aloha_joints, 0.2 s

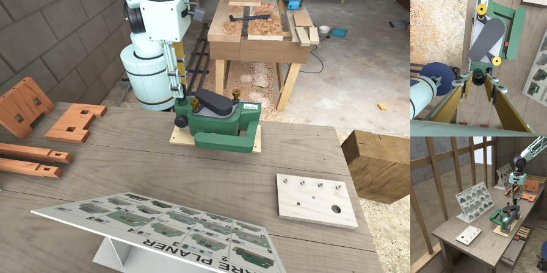R joints 58 17 115 -1 47 123, 356 -525 212, -1 -1 -100, 0 -100 1, 37. Torso joints 18. Camera 535 -1018 582, -13 62 -77, 99 16 -4
[1.008, 0.303, 2.004, -0.017, 0.827, 2.150, 0.21, 0.018]

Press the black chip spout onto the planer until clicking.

[1.011, 0.318, 2.018, 0.003, 0.806, 2.133, 0.16, 0.017]
